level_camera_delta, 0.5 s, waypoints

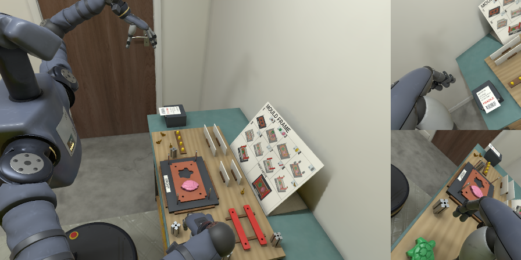R 43 718 375, 1 100 1, -32 -1 95, 78, tips 15 0 124, 24 94 126, 6 94 125, -10 41 66, -21 39 60. L -216 397 1099, 0 100 0, -97 0 -24, 96, tips 15 12 123, 21 -106 124, 4 -106 125, -13 -107 122, -28 -104 102. Base. Camera 847, 4 62 79, 100 -7 0

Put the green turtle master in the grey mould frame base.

R501550474499485500501t500500501i500500499m500500500r500500500l500500500 L500500500 B500500500
